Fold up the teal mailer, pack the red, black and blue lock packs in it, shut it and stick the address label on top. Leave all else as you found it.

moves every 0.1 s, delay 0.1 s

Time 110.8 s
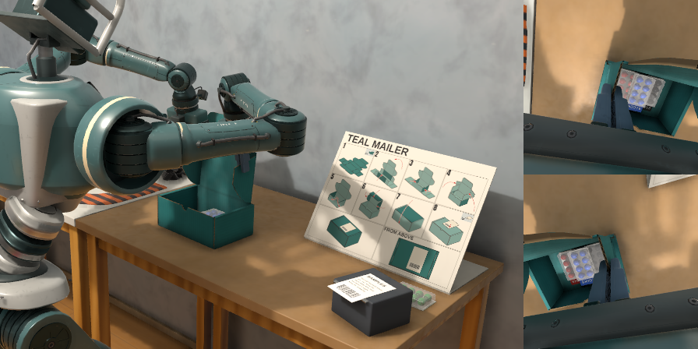C518 R494628650513598512567500426003e516581574 L460628681510598515582500443003e383556683

hold
hold
R495505494507500493500 L495505493506500494500
R490510488515500486500 L489509487514500487500
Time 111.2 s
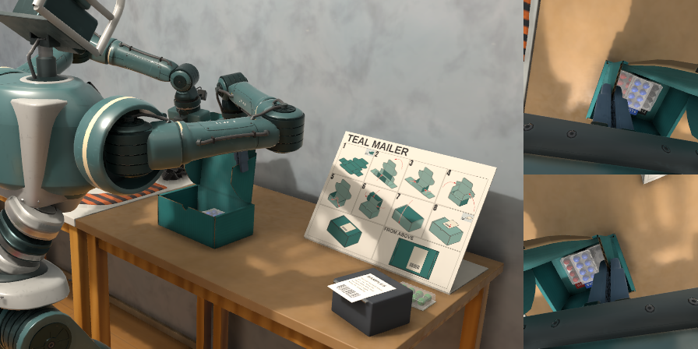C518 R494628650514598511565499424003e517581574 L460628680510598516583501445003e382555683

R487513484519500483500 L486512484518500483500
R488514486518501484500 L487514486517500483500
R489516487518501483500 L488516487517501484500
R490517488518500483500 L489517488517501484500
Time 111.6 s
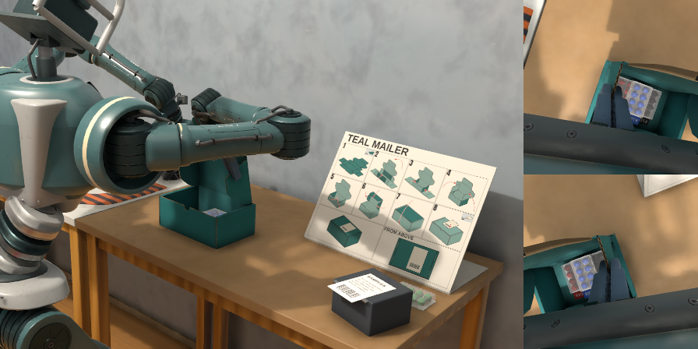C518 R489632644536586536565505424003e519583567 L455632674532586541583496444003e378552683

R491519488518499483500 L489518489518501484500
R493518490516498483500 L491518490517502485500
R494516492513498486500e496513509 L493516493515502488500e518534506
R496513495510498488500e495501514 L495513495512502491500e512537507
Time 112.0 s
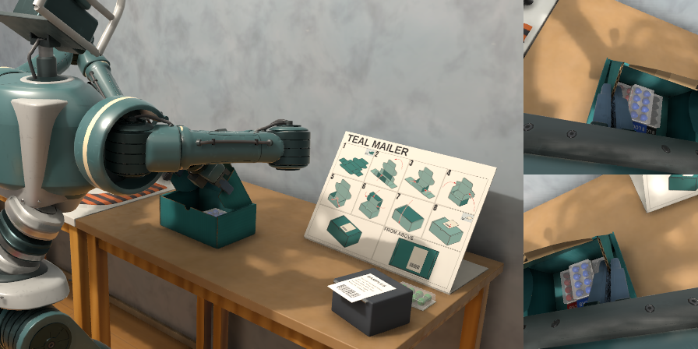C518 R486638640552566555568507427003e519589568 L451638671548566558581494441003e384558683

R494512497508498490500e489476529 L496511497510502492500e508535505
R496513496506498492500e482460539 L496513496508502494500e506533504
R498517496502498495500e481468534 L496516496504502498500e501531504
R499517496499499498500e486484522 L497517496501502501500e498524504
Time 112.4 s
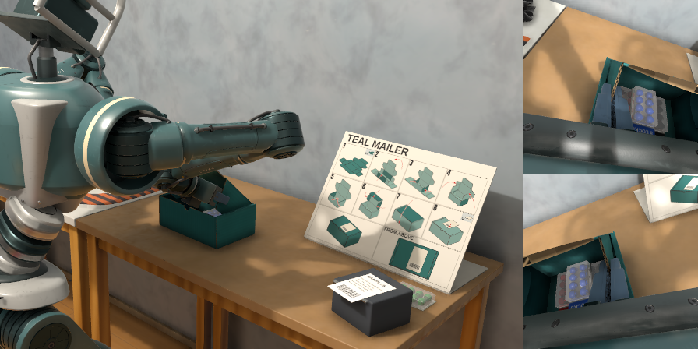C518 R484644637559548566572506431003e512579582 L449644669557548567578495438003e388576686

Re493495510 L498511498e496513503
R501504500
hold
hold
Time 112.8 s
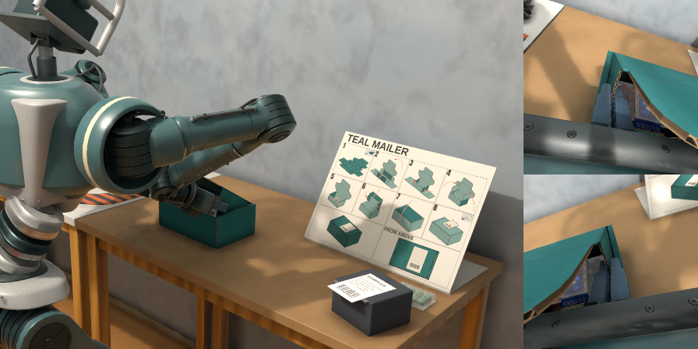C518 R483648636559548566573505432003e510578584 L448648668557547567577496437003e388579687

hold
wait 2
R502496501497500501500 L501497501498500503500
R504488503494499503500 L502489503496501506500
R505479505491498505500 L504481506494503508500
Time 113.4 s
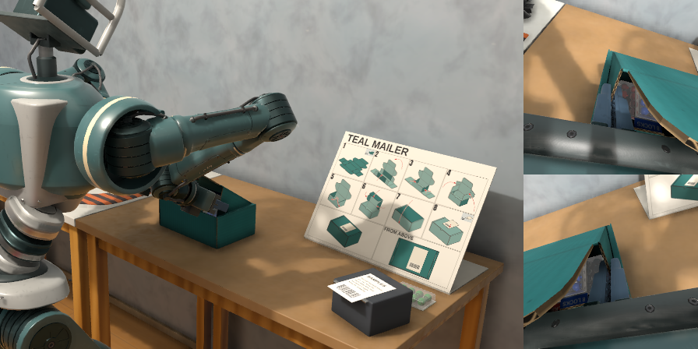C518 R484646637557552564573503432003e511574582 L448646669555552565577497436003e386577687

R506476506490498505500 L506476508494503509500
R505481506492498504515 L505480507495502507516e484473500
R503490504 L503489503497501504500
R501497501499500501500
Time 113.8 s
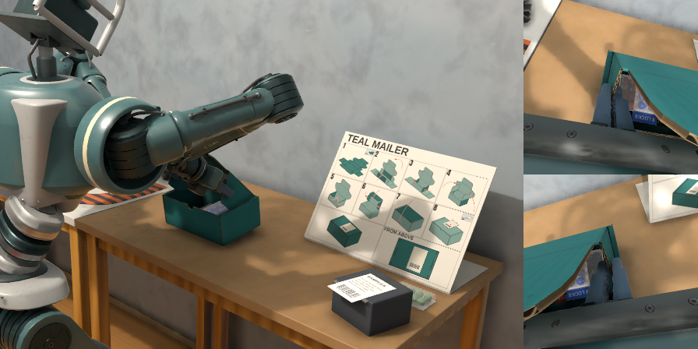C518 R486639639552561559575500434012e513566576 L450639671552562559575500434008e380567688

hold
hold
hold
R496497496499500501500 L497497496499500501500
R488491488496500504500 L489491488496500503500
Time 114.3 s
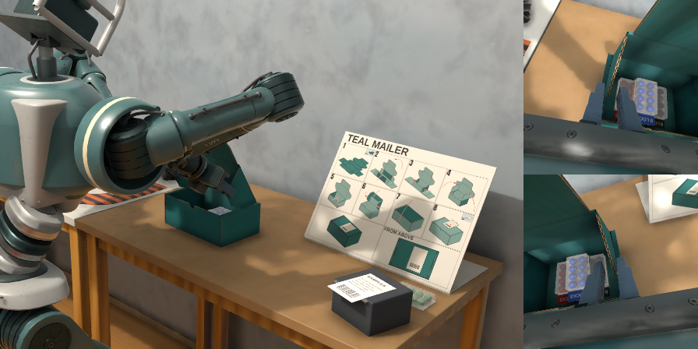C518 R486638639552562559575500434018e513564575 L450638671551562559575500434019e379566687

R482485481494500507511 L477490489490499503504
R479484479492502510500 L463498504481495498500e437499511
R479484480491504513520 L458506517474491495505e412509510
R478483482491505514500 L463508519471490494500e410514501
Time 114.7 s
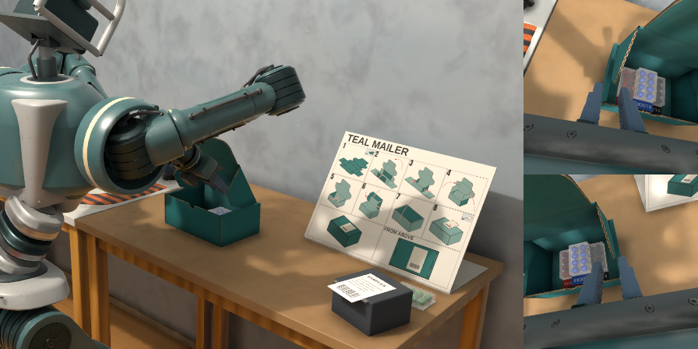C518 R479633631546572552573502432031e513558570 L439636669549573548578487439027e357565690

R479482485492506513510 L475506515470489495505e427513493
R480482492495508511500 L487504512470489496500e448510491
R480480500497509510509 L494503511469488497506e464508492
R480477507500511509500 L498502510469488497500e476507493
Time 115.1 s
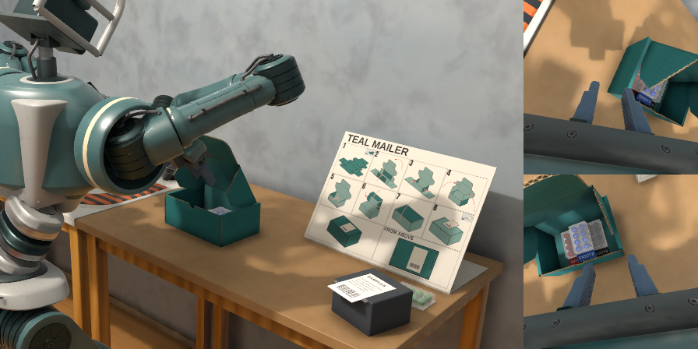C518 R470625626536584540566508425050e512553569 L429639675550584521584459464037e333570687

R481476511502512508509 L500502508470489497506e483507495
R481476513502512507500 L500501508470489497500
R481476514502512507509 L500502508469488497506
R482476513502512507500 L502502507469489497500
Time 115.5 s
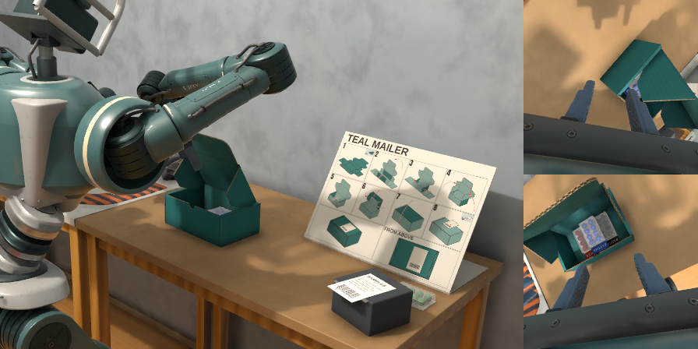C518 R462615631533587536551516415068e507548575 L429639679553584493584446499049e327574685

R483476514503512507509 L503503505469489496505
R485477516503513507500e486488510 L505503504469489496500
R489480520502514507508 L506503503469489496504
R497484526501514508500 L509503501470489495500
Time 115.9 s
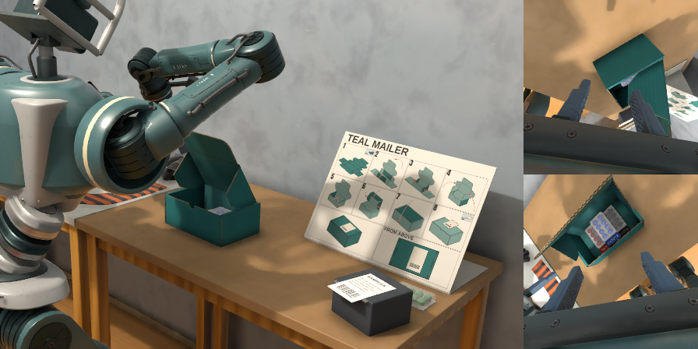C518 R456606636530589533534522409081e502545578 L430640681561573469579448533056e326579685

R503487531501514508509 L511504500470489494504
R507489534500515508500 L514504499469489493500e507527502
R507490533500514508508 L514504499471490493503e505532500
R507492530500513507500 L514504498474491494500e504534498
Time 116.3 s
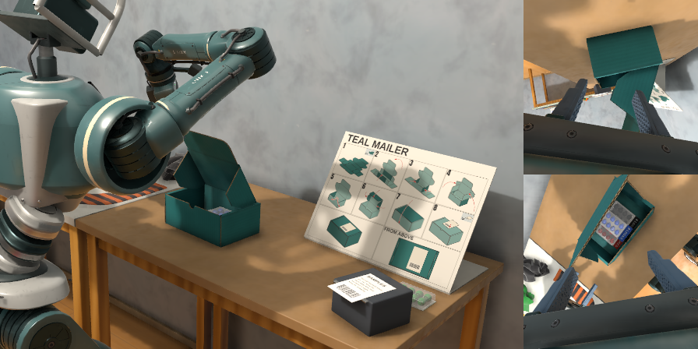C518 R456600648526592528512525404098e498545583 L435642682572550453567463564064e328587686

R507493527501512506500 L513503497477491495504e503533496
R508496524501512506500 L514503497477491495500e502539492
R510502521500512506500 L514504497477491494500e501547487
R510506517500512506500 L512505498478492494500e501546484
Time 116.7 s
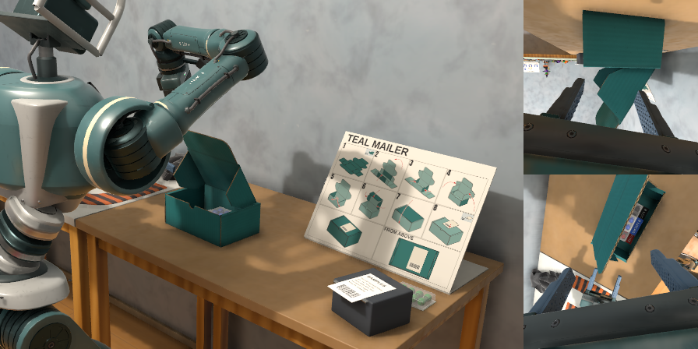C518 R458597660522595523491525404106e494546589 L441643681582525449555484582071e330602684

R506504510500507504500 L506503499487495496500e501528489
L502500500e500510495
hold
L500500500500500500500
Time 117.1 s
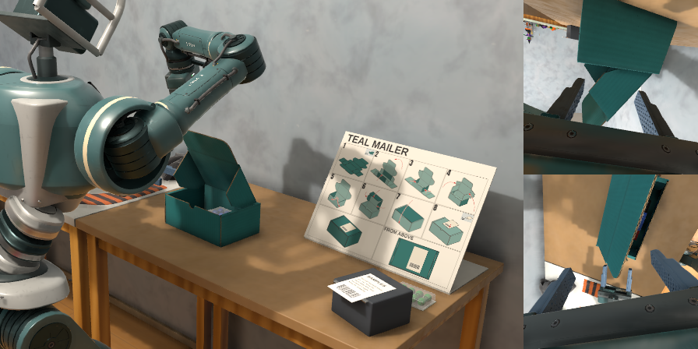C518 R461598665518596520479524405106e494549591 L444644681587510452548498588071e330615680

hold
R501500500501500500497
R506501505500500500500 L510503497
R515503513499501501495 L526509494500501500500e523519499
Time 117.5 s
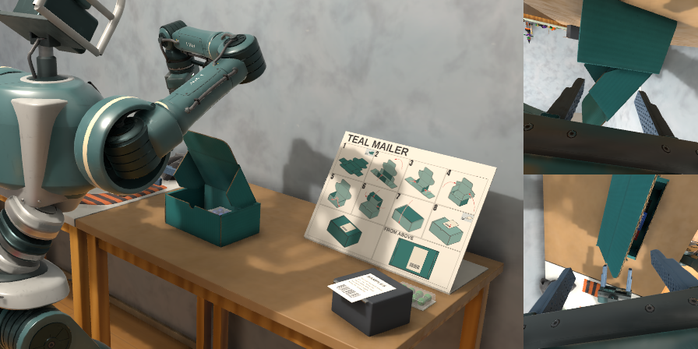C518 R461598665518596521479525405103e494549591 L444644681587510452548498588071e331615680

R521504518498501502500 L533511492e528526496
R523504519498501502500 L527509491e522522495
R519509516 L515509494e513517494
R513518512 L507512498e508516492
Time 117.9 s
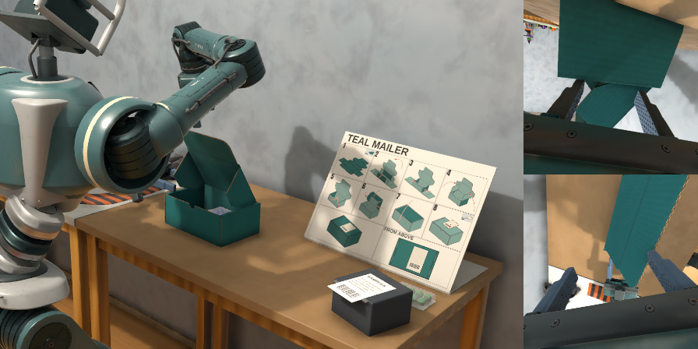C518 R469600671517597518477522405098e493552594 L455648678587510451549498587071e339623679

R504521503 L502513501e505512493
R495519493500500500500
R488518487 L500514501
R486520485
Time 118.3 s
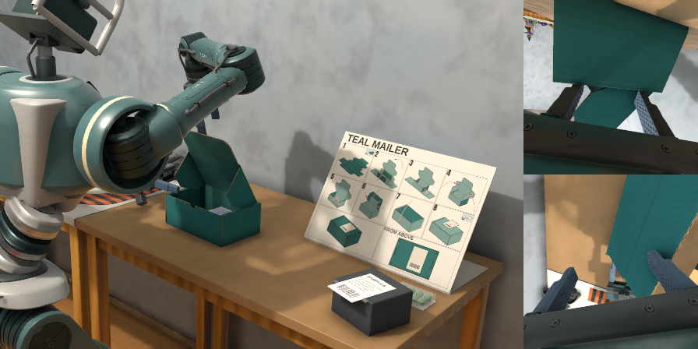C518 R470607672517597518477522405098e494555595 L456648677586508450550499587071e342627677

R487523487
R490525489
R492529492
R494531494
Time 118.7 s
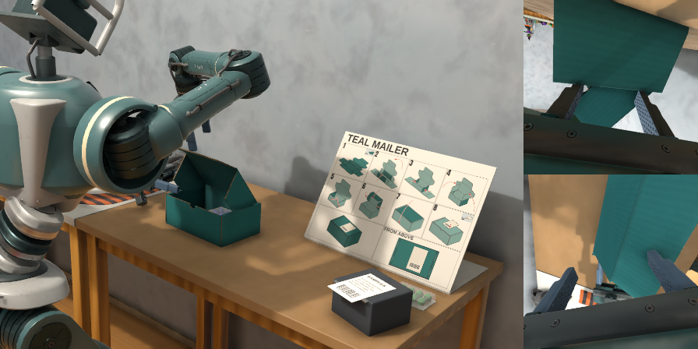C518 R465617666517597519477522405098e498559593 L456648677586507450550499587071e342627676

R496530496
R499528499499500501500
R501526502496500504500
R503525503492500507500
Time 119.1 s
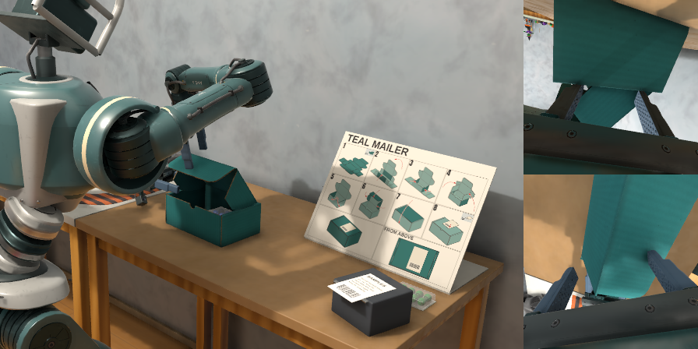C518 R463626664517597518477521405098e498562594 L456648677586507450550499587071e342627676

R503522504491500509500
R503516504493500508500
R503509503496500505500
R502505502498500502500
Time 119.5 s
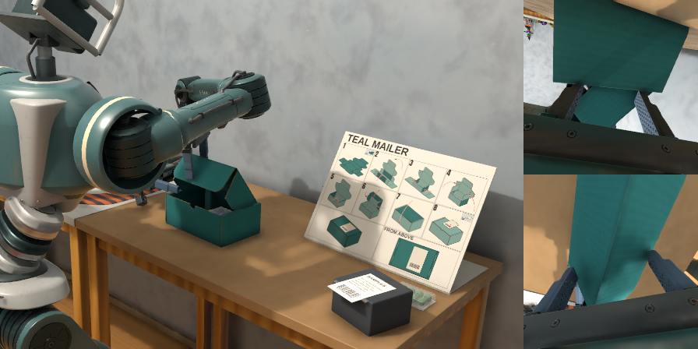C518 R464635665506600506476507403098e498570597 L456648677586507450550499587071e342627676

R502503502
hold
hold
L500512502500502504500
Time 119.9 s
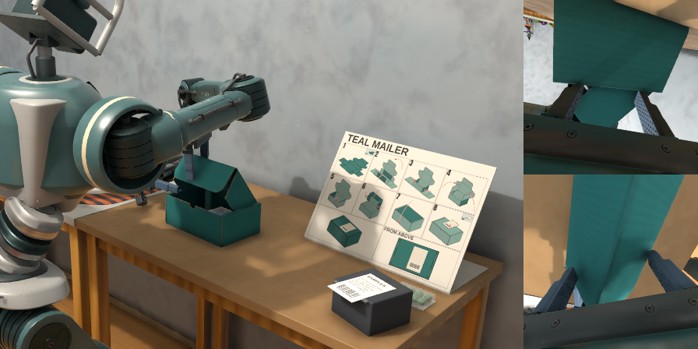C518 R464635665505600505475506403098e498570597 L456648677586507450550499587071e342627676

L499511503496507507500e512502502
L497510505495513507500e521505501
R501501502500500500497 L495511505497517506500e530505502
R502506500502500498508 L496512504500515503500
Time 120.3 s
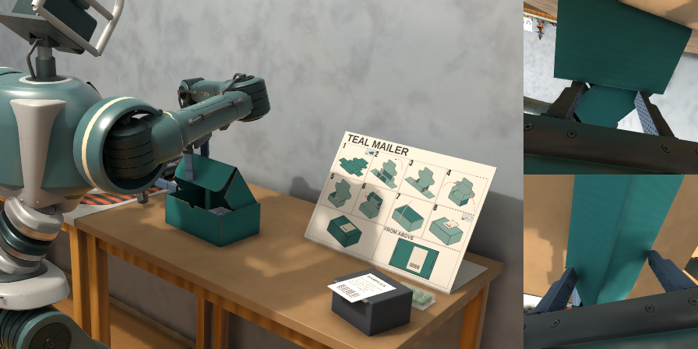C518 R464635665505600505475506403099e498570597 L456648678579508439561503579071e349629677

R501513497505499495500 L497514502503507501500
R502519497505499494500 L498514501503502501500
R503520499504500496500
R503520501502500497500e500502500
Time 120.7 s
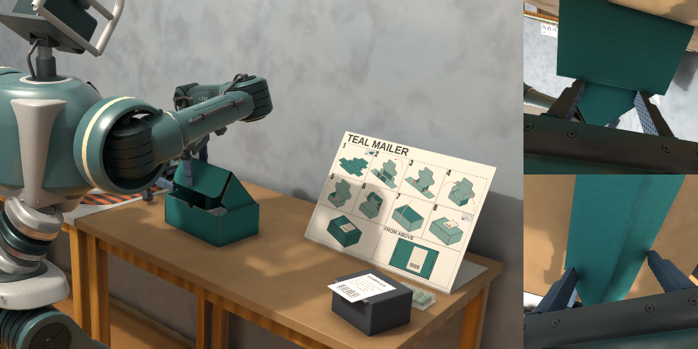C518 R464640664511599512476514404097e499571596 L455648679573507432568500573071e353629677

R503517502501500498500e498504503
R503515502501499498500e499504502
R502514501
R501512500500500499500
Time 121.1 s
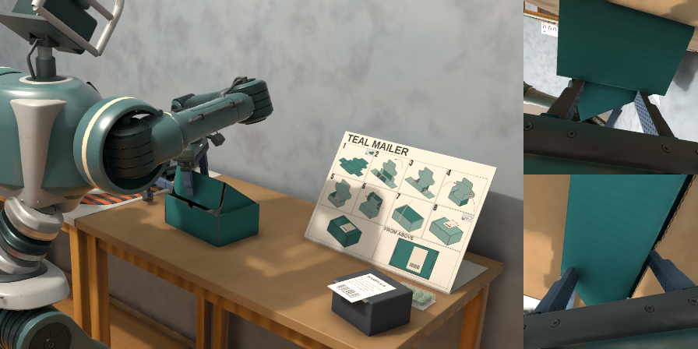C518 R464645665513598515476518405097e499572596 L455648679573507432568500573071e353629677

R500513499500500498505
R498515499499505500500
R496516500497513504507
R493515501496519506500
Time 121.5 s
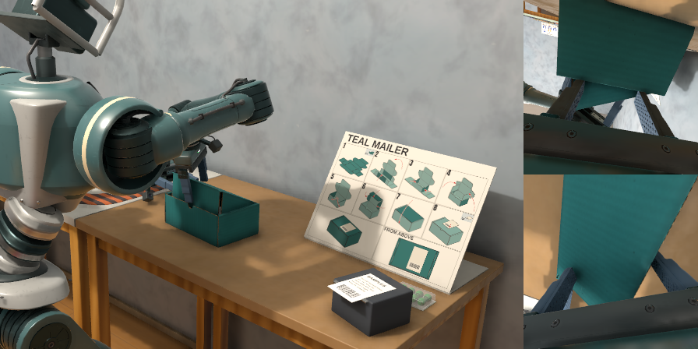C518 R463648664514597518474521406103e499573597 L455648679573507432568500573071e353629677

R489516502497521507500
R487518503499521506500
R488520505501519504500
R490521507503515503500
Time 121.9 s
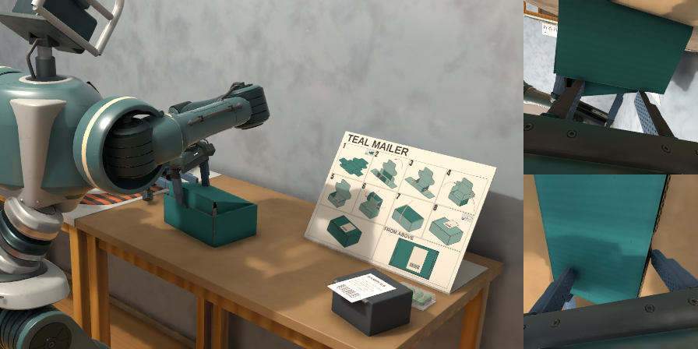C518 R461650662511599508447513416106e497575599 L455648679573507432569501573070e353629678

R492522509504511503500
R494523510
R495523509504505501500
R501503503499500500500 L501503503499500500500
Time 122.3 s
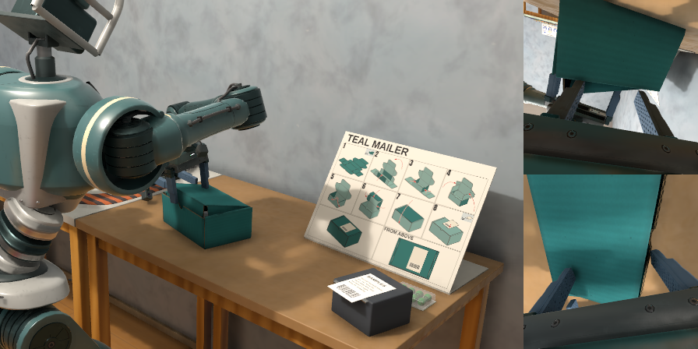C518 R459650662510599507439512422106e496576600 L454648679573508432568501573070e353629678

hold
hold
R500502501502501501500
R500501501
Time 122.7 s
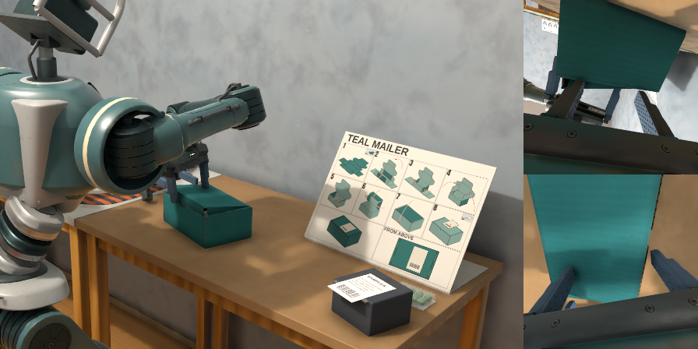C518 R459650663511599506439511421106e496576600 L455648680573506432568502573071e354629678

hold
R492499498501503500500 L498496503502500501497
R473494491503511500500 L495479513505501503500
R462494488504516501500 L496467518509502506488
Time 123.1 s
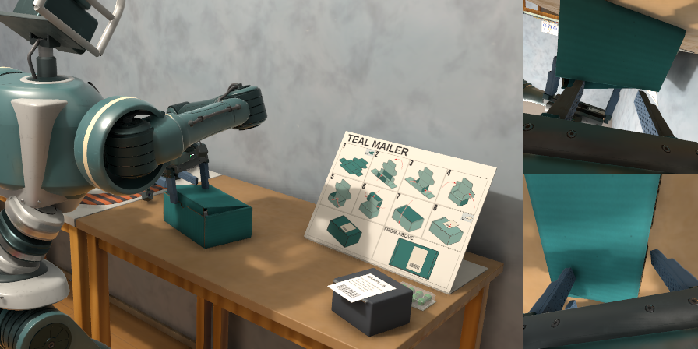C518 R459650663510599507438512423106e496576600 L454648681573507432568502573068e353628678

R473503492503513501500 L503472512516504512500
R489514499501507500500 L513486503521505517484
R498518500500504500500 L518491499524506519500
R499516500 L517493498524506520484
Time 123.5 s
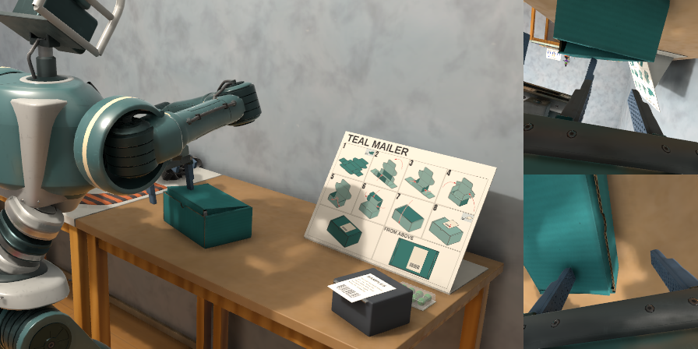C518 R448652660511599509425514436106e492576603 L457637685564538433573499569043e358613687

R500509500 L517493498524505519500
R500506500 L517494497524506519484e535463507
L517495498524506519500
L515495499521504517500
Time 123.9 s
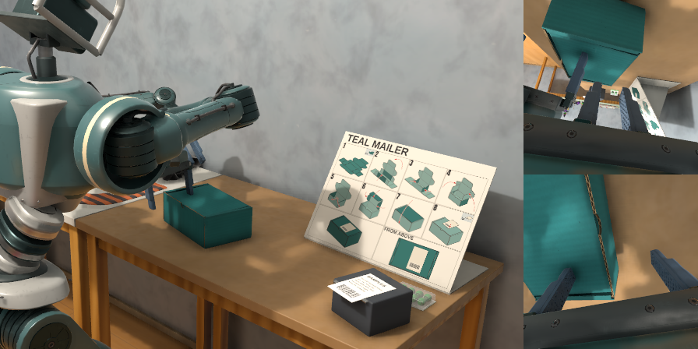C518 R447654660512599510424516437106e492576603 L464634684542574448579498561018e372598690

L509497500512502510500
hold
hold
hold
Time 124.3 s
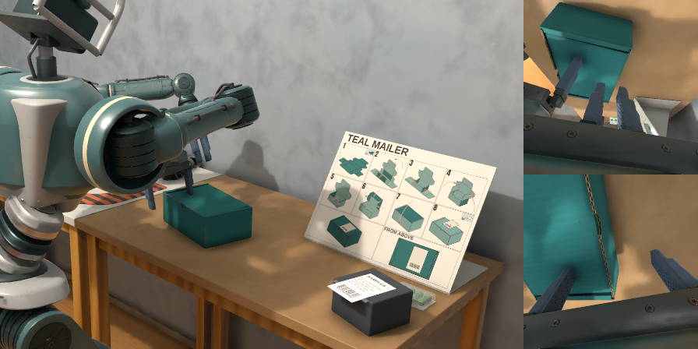C518 R447654660512599510424516437106e492576603 L467633684530586459581500559018e378594689

hold
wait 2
L501502501
hold
hold
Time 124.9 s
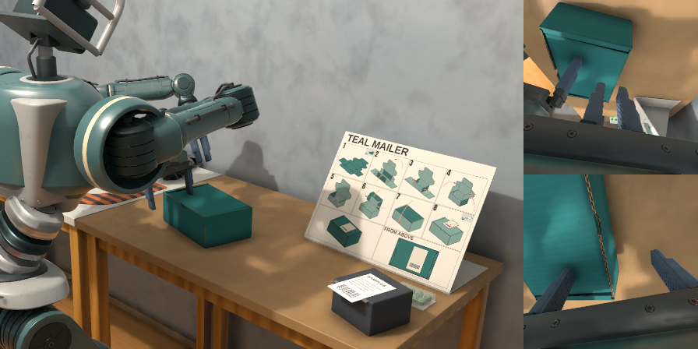C518 R447654660512599510424516437106e492576603 L467633684531586458581499559018e378594689

hold
R503483496500500501497 L500500500
R507464491501500500500
R518462480504501495486
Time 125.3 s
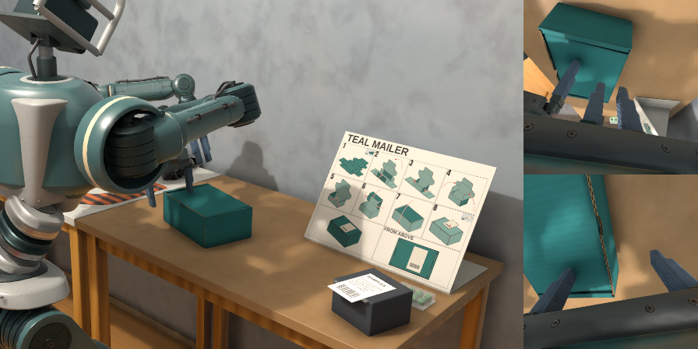C518 R449647658512599511424516437103e494572601 L467633684531586458581500559018e378594689

R528475468507501490474
R534484462509502488500
R536486461509502488478
R535487461509503487500
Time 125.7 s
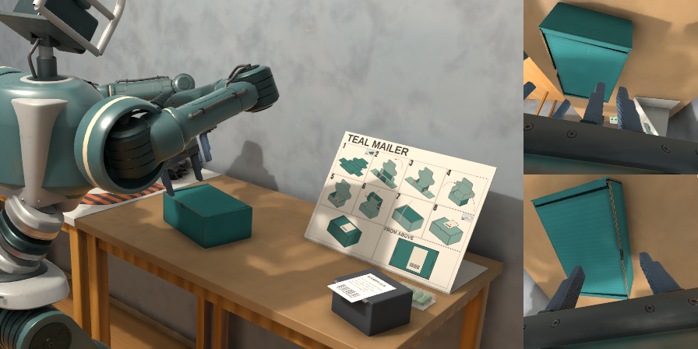C518 R462638644527594523426535442068e504562588 L467633684531586458581499559018e378594689

R534487462509503487482
R535486461509502488500e515483463
R532487464509502489500e513486464
R520493477505501493500
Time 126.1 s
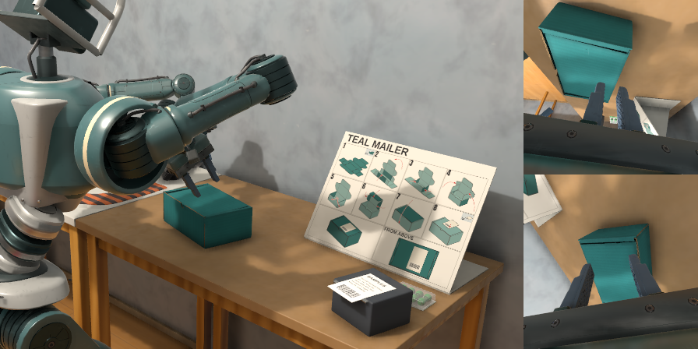C518 R475633630541585533431553450050e509556577 L467633684531586458581499559018e378594689

hold
R501500500
R500500501500501499500
R500500500
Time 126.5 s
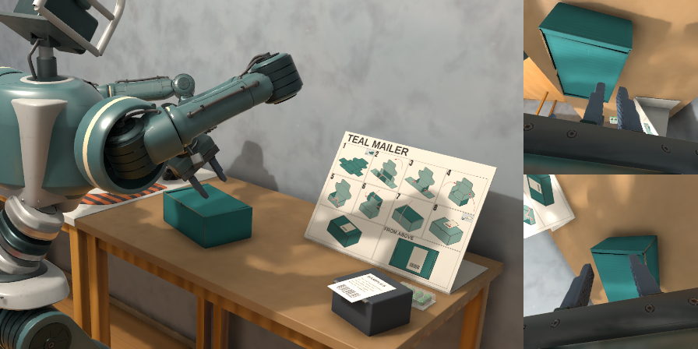C518 R478632626545582535433557452050e512554571 L467633684531586458581499559018e378594689

hold
R503500497499500501500
R520501485497500503500
R538501472496500506500
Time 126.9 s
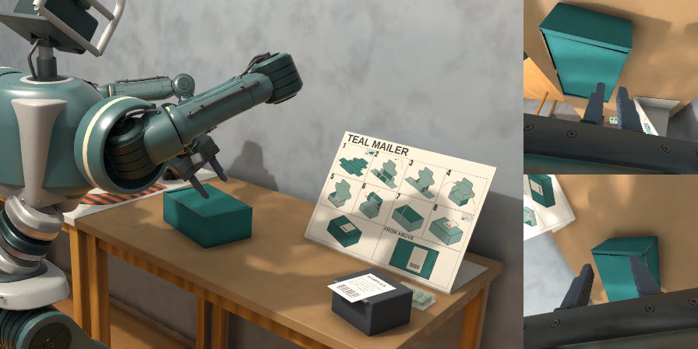C518 R479632625545582534433557452050e512555571 L467633684531586458581499559018e378594689

R548501465495501507500e521508421
R548501464495501507500e512512421
R547501465495501507500
R547502463496501507500e499532425
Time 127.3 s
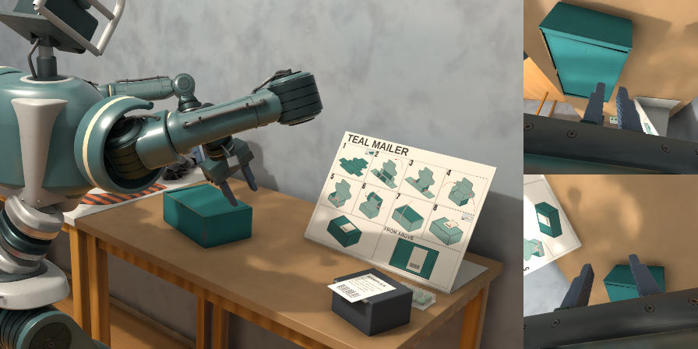C518 R502632610536589527427545449050e520561534 L467633684531586458581499559018e378594689

R545503460497500505500
R542504457497500503500
R538505454499501500500 L500500500
R534508451500501498497
